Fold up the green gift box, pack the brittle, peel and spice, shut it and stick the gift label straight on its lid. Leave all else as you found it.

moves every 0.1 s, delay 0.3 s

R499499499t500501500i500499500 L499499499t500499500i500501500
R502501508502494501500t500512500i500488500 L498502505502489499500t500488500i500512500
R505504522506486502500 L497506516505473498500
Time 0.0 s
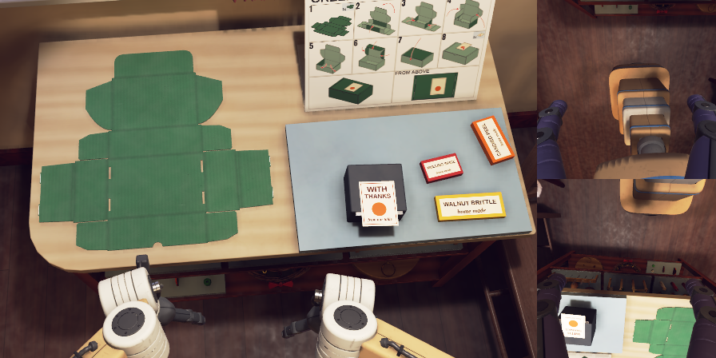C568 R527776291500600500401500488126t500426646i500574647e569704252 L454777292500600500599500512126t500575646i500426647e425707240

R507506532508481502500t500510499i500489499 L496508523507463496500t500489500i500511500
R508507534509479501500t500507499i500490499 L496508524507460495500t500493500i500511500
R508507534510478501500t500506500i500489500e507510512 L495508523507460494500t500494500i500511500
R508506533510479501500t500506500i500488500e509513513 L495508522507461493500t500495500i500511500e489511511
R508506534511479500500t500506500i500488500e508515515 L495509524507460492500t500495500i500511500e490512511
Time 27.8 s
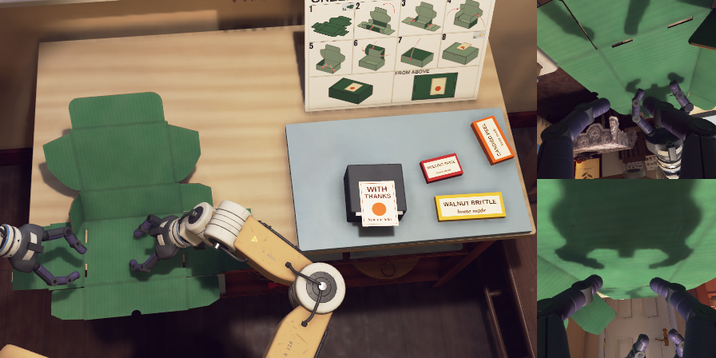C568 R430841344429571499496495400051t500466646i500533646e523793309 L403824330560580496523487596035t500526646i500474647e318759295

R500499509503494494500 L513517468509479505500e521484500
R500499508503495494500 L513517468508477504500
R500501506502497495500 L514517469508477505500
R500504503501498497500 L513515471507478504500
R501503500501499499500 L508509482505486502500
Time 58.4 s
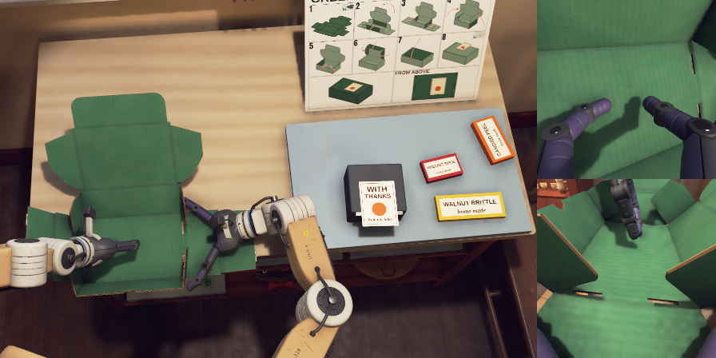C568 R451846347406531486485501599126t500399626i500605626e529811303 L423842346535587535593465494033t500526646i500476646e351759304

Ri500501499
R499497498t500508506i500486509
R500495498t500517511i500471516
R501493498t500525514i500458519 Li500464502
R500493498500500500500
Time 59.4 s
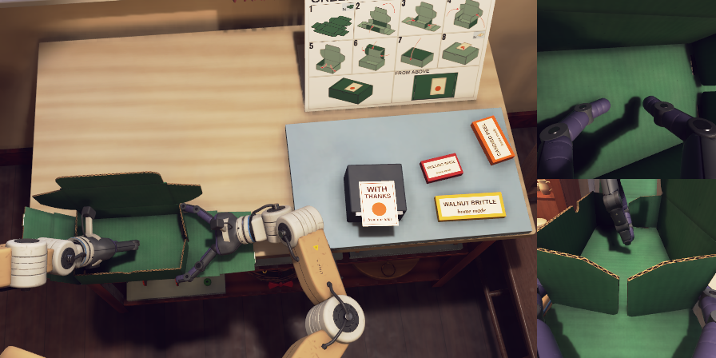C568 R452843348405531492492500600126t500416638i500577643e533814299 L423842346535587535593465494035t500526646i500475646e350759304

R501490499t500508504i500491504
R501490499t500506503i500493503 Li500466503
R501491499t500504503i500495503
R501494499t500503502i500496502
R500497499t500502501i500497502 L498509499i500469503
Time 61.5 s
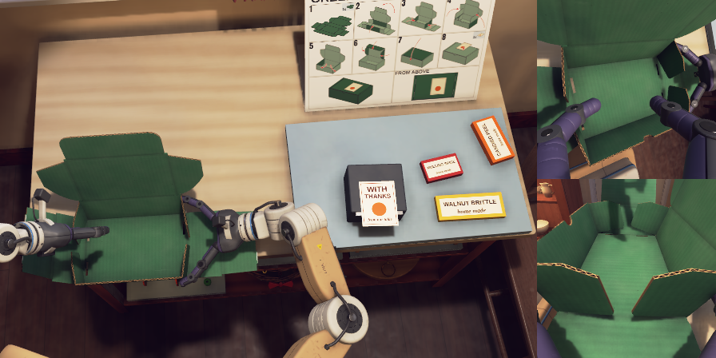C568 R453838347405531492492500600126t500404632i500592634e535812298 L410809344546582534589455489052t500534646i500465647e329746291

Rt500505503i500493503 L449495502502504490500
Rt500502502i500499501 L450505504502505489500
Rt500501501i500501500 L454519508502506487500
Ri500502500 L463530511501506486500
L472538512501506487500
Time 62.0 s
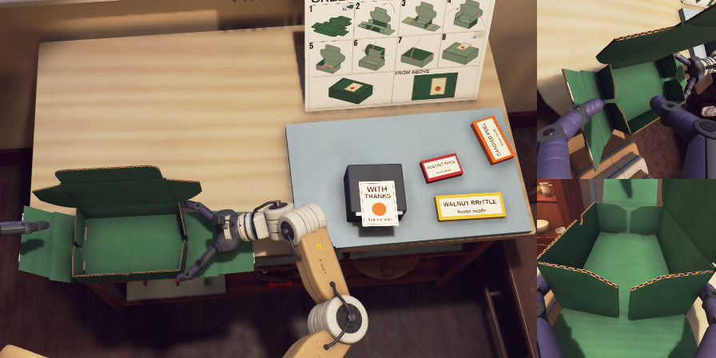C568 R453838347405531492492500600126t500415639i500581641e535812298 L382804345562570535578441479050t500534646i500467647e300758278

Rt500500501 L484543512502505489500
Ri500499500 L497547512502503492500e503525514
Rt500500501 L504537509501502495500
Rt500501500i500499500 L504516504
L502502500
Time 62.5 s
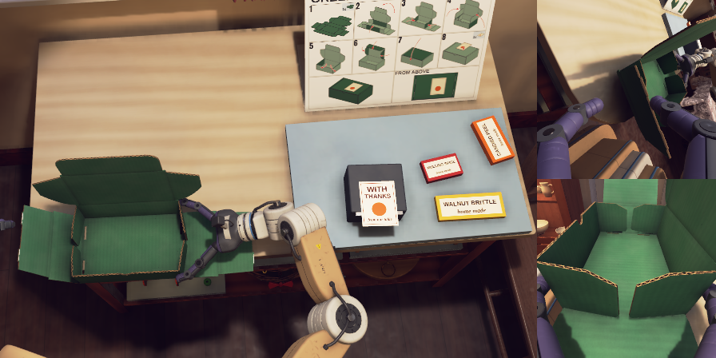C568 R453838347405531492492500600126t500414639i500586639e535812298 L364821350581552529559425470050t500534646i500467647e288778274

hold
hold
Ri500499501
hold
R501499498 L502498499
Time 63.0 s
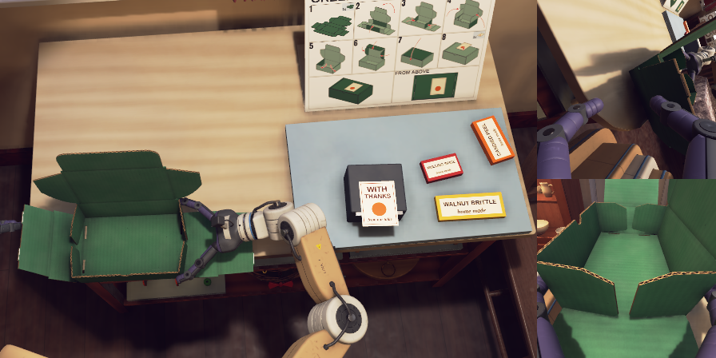C568 R453838347405531492492500600126t500412638i500587638e535812298 L365831353583548527555423468050t500534646i500467647e290782278

hold
hold
hold
Rt500501500i500499501 L512499502
Rt500501500i500499500 L525499504501501500500
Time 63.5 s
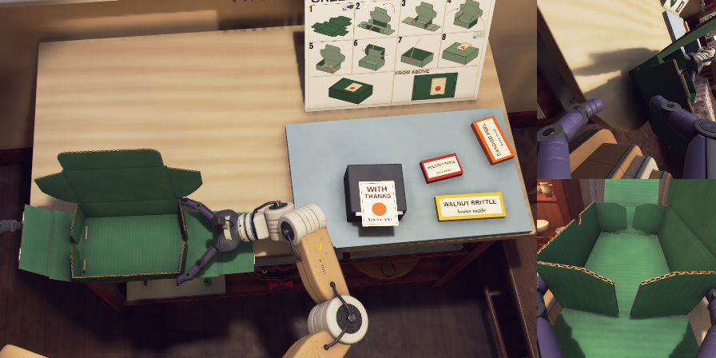C568 R453838347405531492492500600126t500412638i500588638e535813298 L366831353583548528555423468050t500534646i500467647e290782278

Rt500499500i500500499 L527492503
L525485501
L525484500500500500500
Ri500499501 L526487499
Rt500502501i500498502 L524494500501500499500
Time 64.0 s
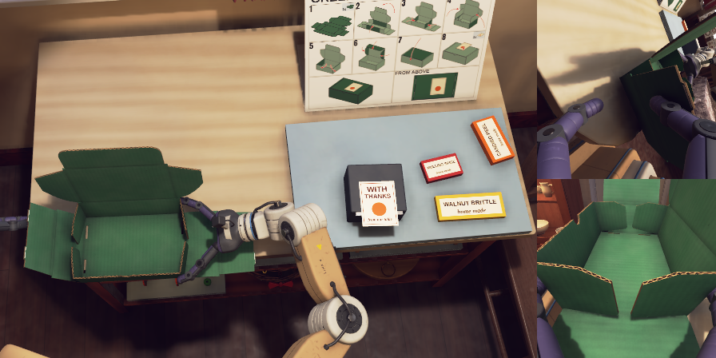C568 R453838347405531492492500600126t500411637i500590636e535813298 L375829355583548527555423467050t500533646i500467647e293782282

R500498499t500503501 L522500500501501498500
Ri500497503 L521503500501501498500
Rt500503501i500496503 L520504500502501498500
Ri500495503 L520504499504499501500
Rt500509505i500491505 L520502499507497505500
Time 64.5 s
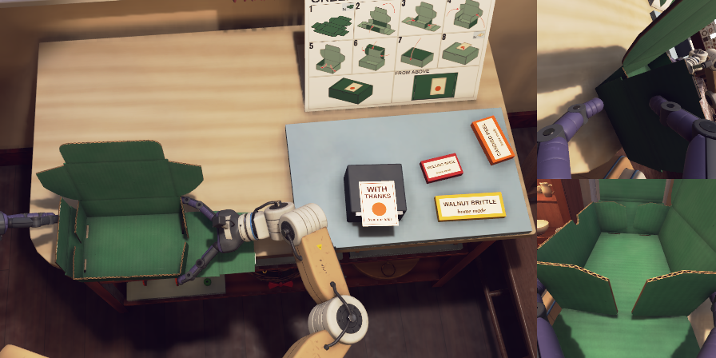C568 R453838347405531492492500600126t500410637i500591636e535812298 L387826355584547526554423466050t500533646i500467647e298780288

Rt500519509i500476511 L517501498509495509500
Rt500524510i500469512 L512502498509493511500t500502501e511484506
Rt500515507i500479509 L509503497509492512500
Rt500510505i500487505 L507503497510491513500
Rt500506503i500495502 L506504497509490514500t500501500
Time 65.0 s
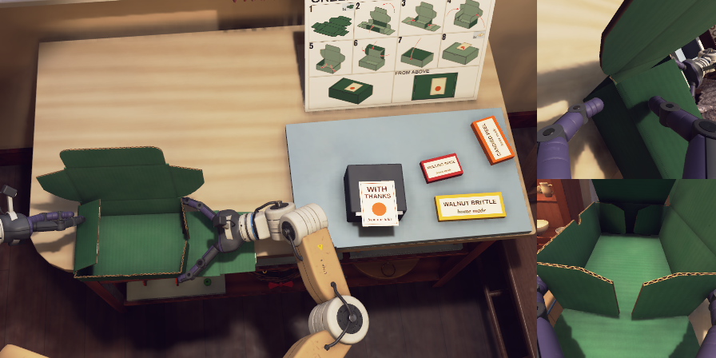C568 R454838347405531492492500600126t500416639i500587638e535812298 L398828356579550536561431461049t500532646i500467647e302780292

Rt500504502i500498500 L505504498507490514500
Rt500502501i500501499 L505504498506489514500
Rt500500501i500501499 L504505498506489514500t500499500
Rt500499500i500502499 L504505498506488513500
Ri500502500 L504506498505487513500
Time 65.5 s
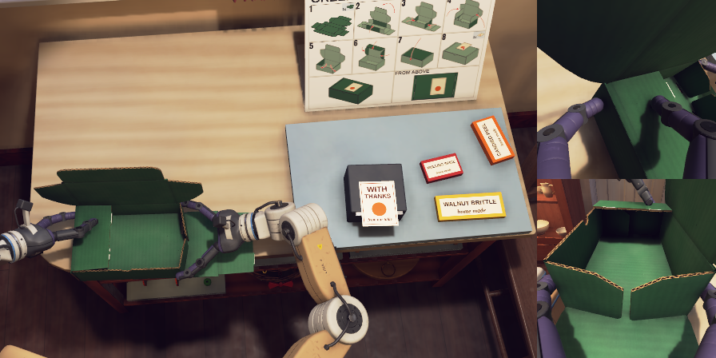C568 R453838347405531492492500600126t500420642i500583640e535812298 L401830356558560556581454465052t500535646i500467647e310770296

Ri500501500 L504507498505487514500t500498500
Rt500500499 L503508499504487514500
Ri500499501 L502509500504486513500
L502510501503485513500
Ri500499500 L502511501503485513500
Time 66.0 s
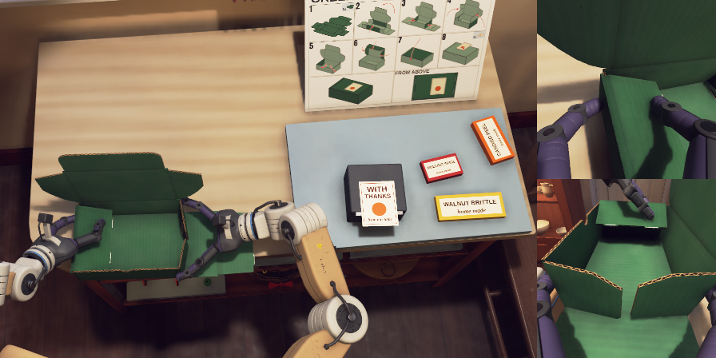C568 R453838347405531492492501600126t500417641i500588638e535812298 L403834355529564571596478481051t500534646i500467647e333760302

Rt500500501i500499500 L501511501503486511500
L500506500502491507500i500501499
Ri500501500
Lt500499500
hold
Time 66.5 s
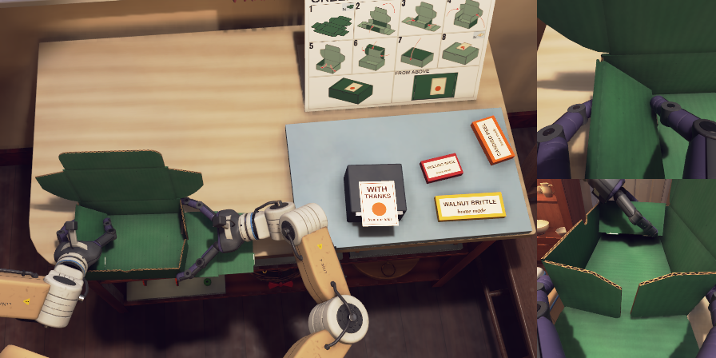C568 R453838347405531492492500600126t500417641i500588637e535812298 L405840357498563577600498504051t500534646i500466647e365759302

Ri500498501
L499499499
L498500499t500499500
L497500499
Li500501500
hold
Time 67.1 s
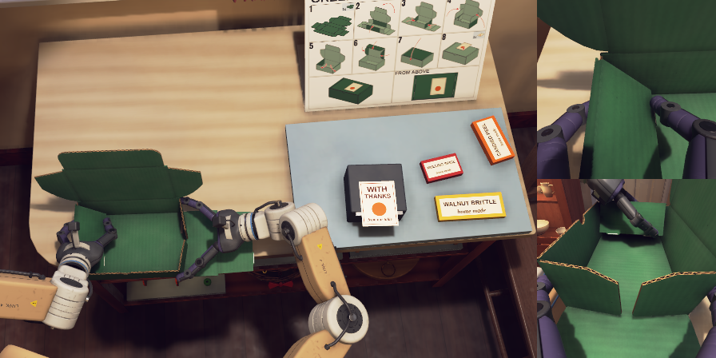C568 R453838347405531492492500600126t500416641i500590637e535812298 L404840357496563577600500505051t500534646i500466646e368760302

hold
Rt500505502i500494503
hold
Rt500505503i500493504
Rt500507503i500490505
Rt500509504i500488506
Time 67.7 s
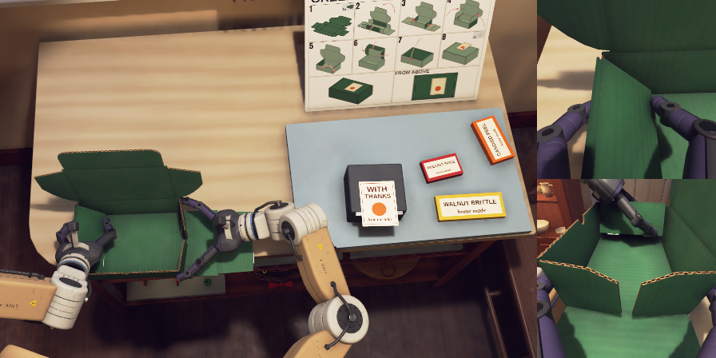C568 R453838347405531492492500600126t500417641i500589637e535812298 L404840357496563577600500505050t500534646i500467646e368760302

Rt500507503i500491505
Rt500504502i500495503
Rt500502501i500499501
Rt500501500i500501499 L498499499499502502500t500489497i500515497
Rt500499500i500501499 L497499500497505506500t500478493i500531490
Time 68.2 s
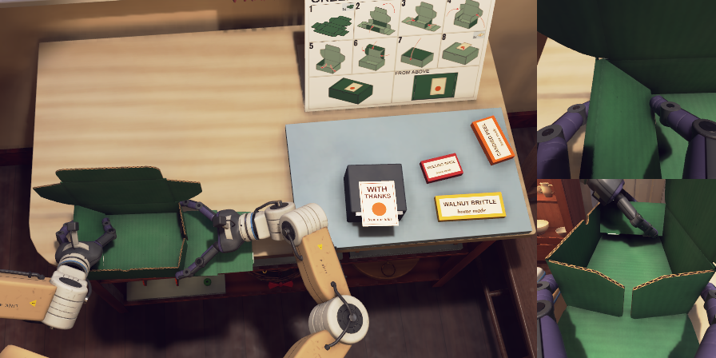C568 R453838347405531492492500600126t500421643i500584640e535812298 L404840357496563578600500505050t500533646i500467646e368760302

Ri500501499 L496498501496507509500t500470489i500542482
R498498498 L496497501496508509500t500478492i500536484
Rt500502501i500500501 L497498499495508510500t500481494i500530486
Rt500503501i500499501 L497499498495508511500t500485495
Rt500504502i500496502 L497499498495508512500t500484494i500525488
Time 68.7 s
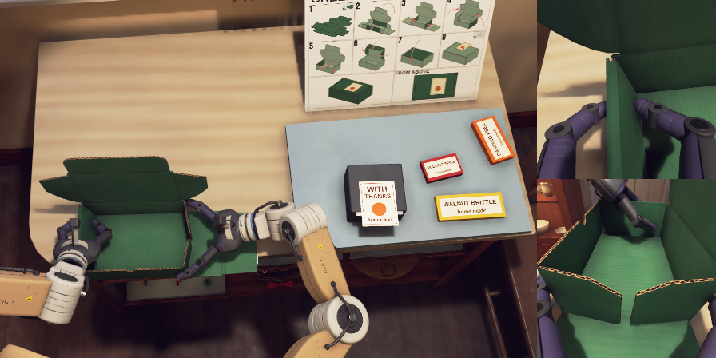C568 R454838347405531492492500600126t500416641i500588637e535812298 L402840357495566575599510497011t500514640i500487641e366759302

Ri500496502 L496499498495507512500t500483492i500527485
R499498499i500496502 L496499498496506509500t500481491i500528484e505497497
Rt500505502i500494503 L496499499499503504500i500529484
Rt500506502i500493504 L496499499500501502500
L497499499
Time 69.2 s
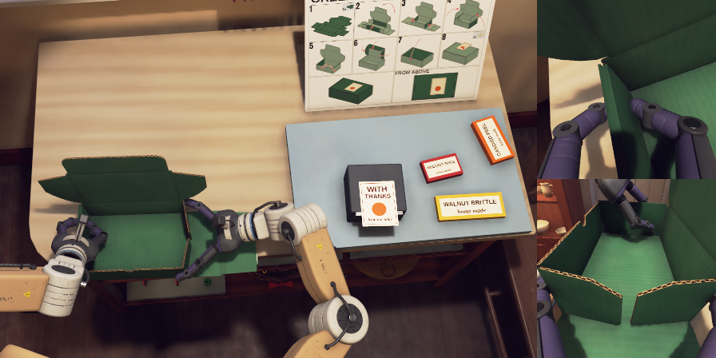C568 R453838347405531492492500600126t500417641i500589637e535812298 L401840357491572569594529482004t500511642i500490642e366757301

Rt500505502i500492504 L497498499501499498500
Rt500506503i500490505 L497498500502497494500
L497499500502496492500
Ri500492504 L497499499503495491500
Rt500504502i500495503 L498498499503495490500
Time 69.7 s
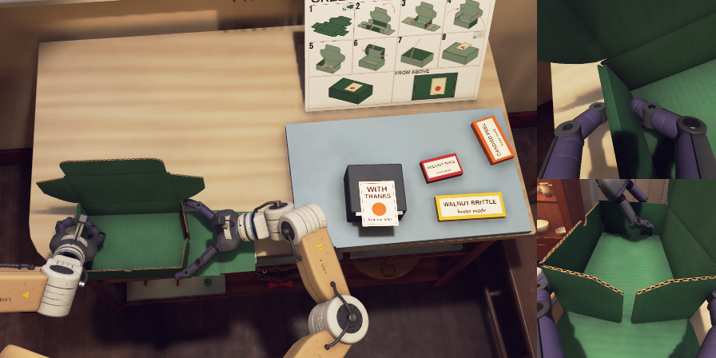C568 R453838347405531492492500600126t500419642i500587638e535812298 L400840357492571569594528482004t500511643i500491643e365756301

Rt500502501i500498501 L498498500503495490500
Rt500501500i500499500 L497498500503495490500
Ri500499500 L497498499503495490500
Rt500499500i500501500 L498498499503495490500
Ri500500501 L498498499503496490500t500484493i500521488
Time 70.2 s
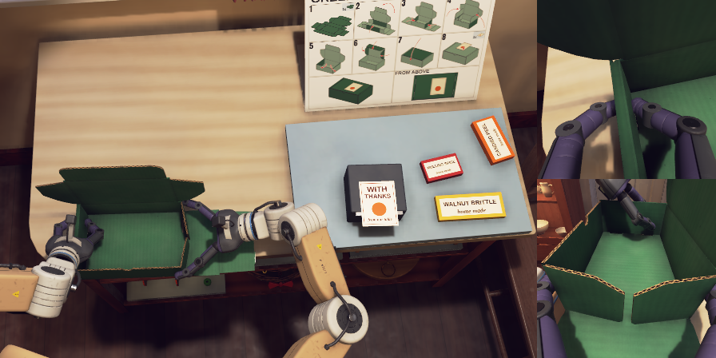C568 R453838347405531492492500600126t500420643i500586639e535812298 L399840357498569573599511492003t500512643i500492643e361757302

Rt500502501i500497502 L498498500503496490500t500490496i500512494
Rt500502501i500497502 L498498500503495490500t500491497
L499498499503496492500t500488495i500515492
Ri500498501 Lt500485492i500519489
Lt500482491i500523487
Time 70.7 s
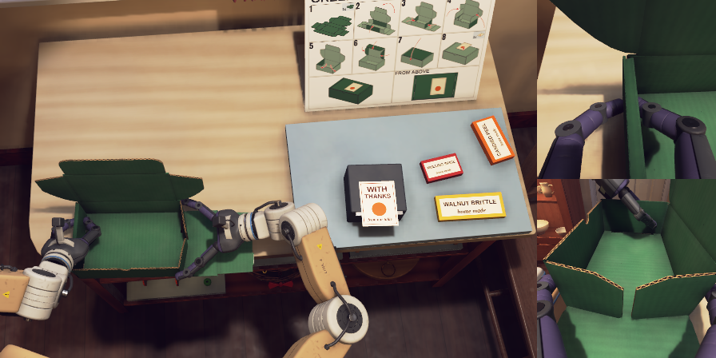C568 R453838347405531492492500600126t500419642i500587638e535812298 L399840358504565576600493501004t500512644i500491643e356758303

Rt500501500 Lt500480489i500526484
Ri500499500 Lt500479488i500528482
Lt500477487i500530481
hold
Ri500497502 L499498499500499501500t500482492i500524488
Rt500502501i500494503 L500499500500500505500t500486494i500519491
Rt500503502i500493504 L501499501500501507500t500489495i500515493
Ri500494503 L501499501500501508500t500491496i500513494
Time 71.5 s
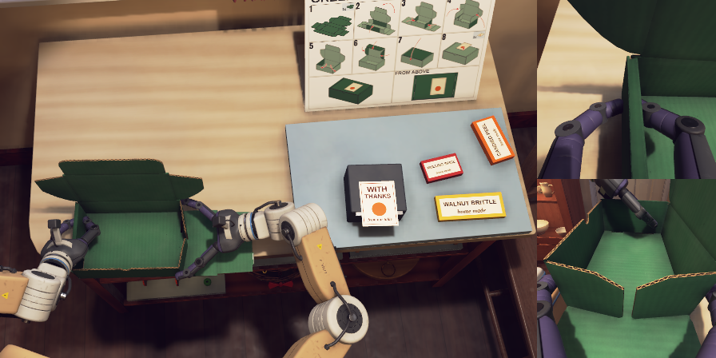C568 R453838347405531492492500600126t500419642i500588638e535812298 L399840358505563578599489503003t500511644i500491643e356759304

Ri500496502 L501499501500500508500t500494498i500509497
Rt500501501i500497502 L501498501500500508500t500499500i500503499
Rt500501500i500498501 L501500500500501507500t500500501i500501500
Ri500498501 L500503499
Rt500500499i500498501 L499505499t500498500i500504499
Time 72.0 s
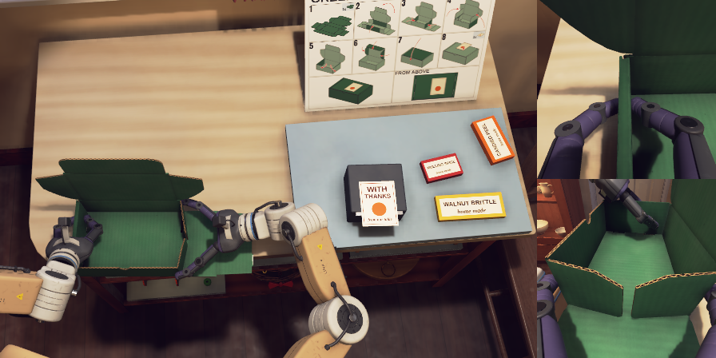C568 R453838348405531492492500600126t500420643i500587638e535812298 L399840359496563577600503503005t500511644i500490645e362759303

Ri500498501 L499505499
L500506499t500497499
Rt500503502i500494503 L500508499t500497499i500506498
Rt500506503i500490505 L499509499t500496498i500507497
Rt500508504i500489506 L499510499t500495498i500509497
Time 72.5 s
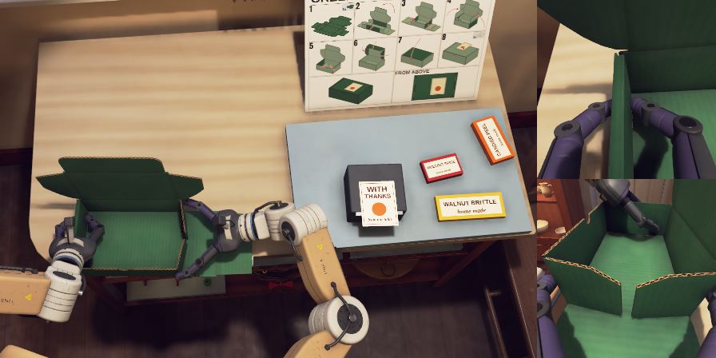C568 R453838347405531492492500600126t500418641i500588638e535812298 L399841359494563577600507502006t500511645i500489645e365760303

Rt500506503i500490505 L499511499t500495498
Ri500493504 Lt500494498i500511496
Rt500502501i500496502
Rt500501500i500498501
Ri500499501
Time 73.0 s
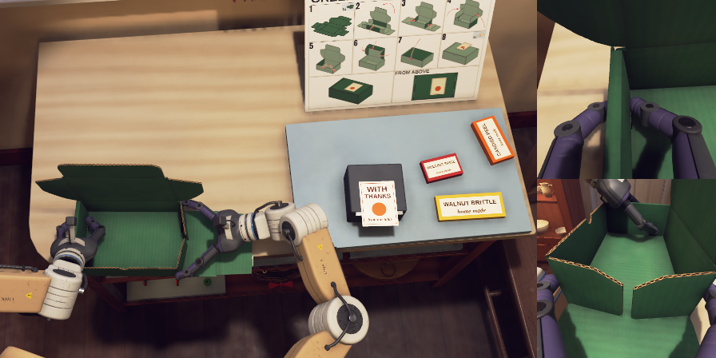C568 R453838347405531492492500600126t500421643i500585639e535812298 L400843359494566575600508502005t500510645i500488646e365761304

Rt500501500
Ri500499500 L498507501
Rt500498499i500501499
Rt500496498i500504497 L498506501
R506498499500502500500t500485489i500512493
R518498499500504500500i500512493 L498506502504502500500
R529495497501505499500t500490492i500506497
R535489494500505496500t500496497 L498505502
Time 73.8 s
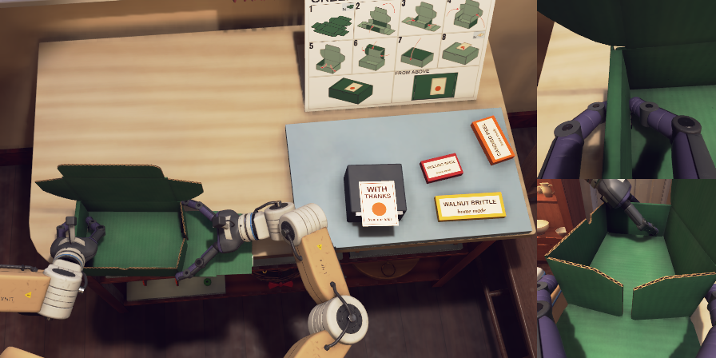C568 R453838347405531492492500600126t500418641i500587638e534812299 L400843359494566575600507502005t500510645i500488646e364761304

R537482489500504493500 L498505503504501499500
R532474483500501490500i500499500e521473484 L498504503
R522477485500500491500e516473489
R509488492
hold
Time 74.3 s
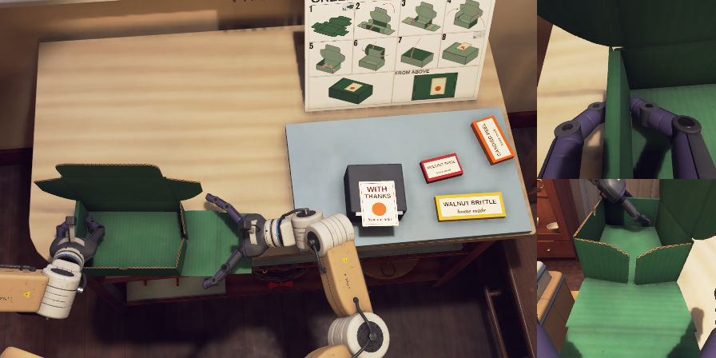C568 R469834345407536501500500600126t500404631i500597633e545809290 L400843359495566575600508500005t500510645i500488646e364761304

hold
hold
hold
hold
Rt500503502i500497502
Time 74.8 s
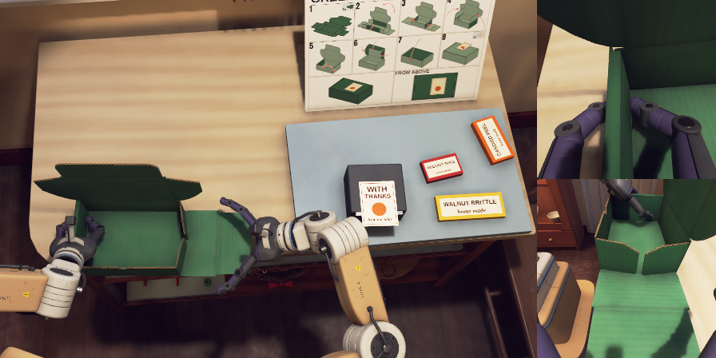C568 R475828342410543501501500600126t500404631i500596632e549802286 L399843359495566575600507500005t500510645i500488646e363761304

Rt500510508i500490507
Rt500517513i500483512
Rt500519512i500481512
hold
Rt500506503
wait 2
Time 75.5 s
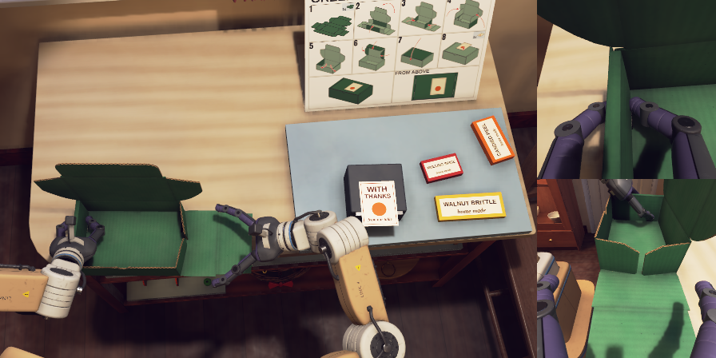C568 R475828342410543501500500600126t500422644i500580644e549802286 L399843359495566575600507500005t500510645i500488646e363761304

R501494498516492498500t500505500i500493500 Lt500496498i500509497
R503490497533484496500t500512500i500487500 Lt500499499i500503499
R504489496538482496500t500512500i500488500 Lt500501500i500499500
R505490495539481496500t500510500i500489500 Lt500503500i500497500
R504490496538481496500t500507500i500488500 Lt500505500i500495500
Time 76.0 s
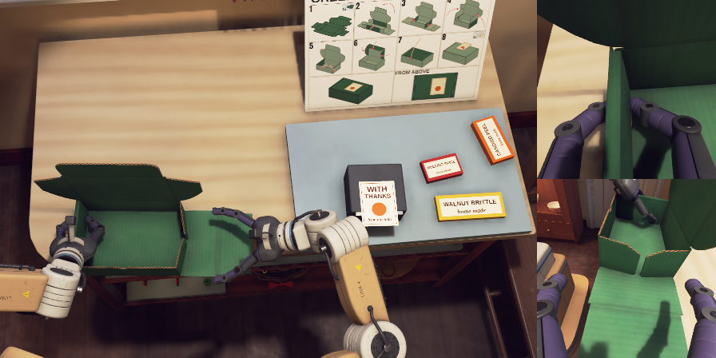C568 R476827341411545501492483598125t500429646i500570647e549801286 L399843359495566575600507500005t500510645i500488646e363761304

R504491496539481495500t500505500i500488500 Lt500512500i500489500
R504492496537481495500t500505500i500488500 Lt500510501i500491501
R504493496537480495500t500506500i500488500 Li500494501
R504493496537479495500t500507500i500488500
R504494496537479494500t500508500i500488500 L498503501
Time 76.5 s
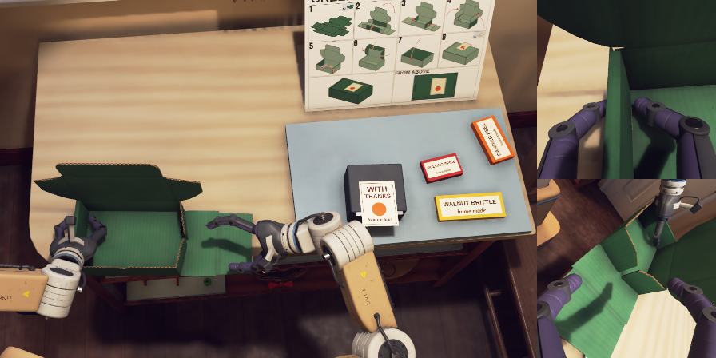C568 R479823340413549504462429559094t500443646i500553647e552796283 L400843359495566575600507500017t500517645i500483646e363761304

R504495496537479494500t500508500i500488500 L498497499502501498500
R504496495537478494500t500508500i500488500 L498489497501501497500
R504497495536478494500t500508500i500488500e504491494 L498481494499500496500
R505497495537478493500t500510500i500488500 L498475491497500496500
R505498495536478493500t500512500i500489500 L498474491494500497500
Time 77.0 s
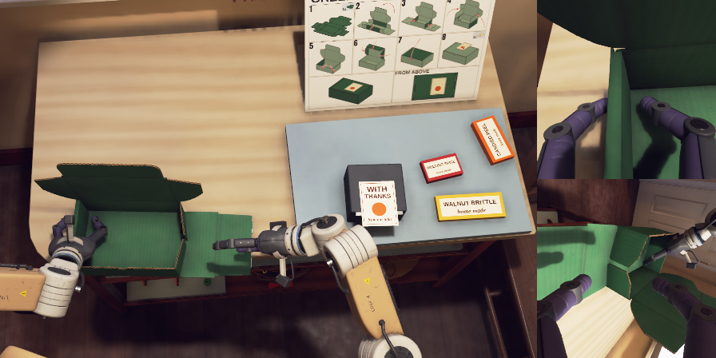C568 R482821338416554507446419475063t500455646i500534647e554792280 L399842359496566575600506500029t500523646i500477647e362761304

R504500495535477493500t500512500i500495500 L499474491492500498500
R504500496535477492500t500513500i500496500 L500475491490500499500
R504501496535477492500i500499500 L501476491488500499500e492485490
R504502495535476492500t500507498i500488496 L508481491488502497500
R505503495534476492500t500505500i500499500 L516489492489504494500
